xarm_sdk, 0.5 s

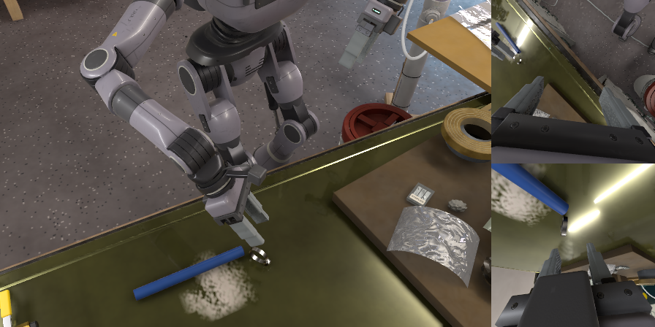R 541 -472 87, 51 26 -82, -59 80 -11, 46. L 433 -91 232, -7 -47 -88, -28 85 -44, 94. Camera 853 -781 783, -49 44 -76, 67 74 0
right.set_servo_cartesian([540.7, -471.6, 86.6, -172.1, 33.9, -139.0])
right.set_gripper_position(417)
left.set_servo_cartesian([432.8, -90.8, 232.1, -153.5, -11.4, -167.4])
left.set_gripper_position(850)

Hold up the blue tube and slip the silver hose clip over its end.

right.set_servo_cartesian([532.7, -484.5, 77.4, -177.9, 46.8, -157.2])
left.set_servo_cartesian([432.7, -90.9, 232.1, -153.5, -11.4, -167.3])
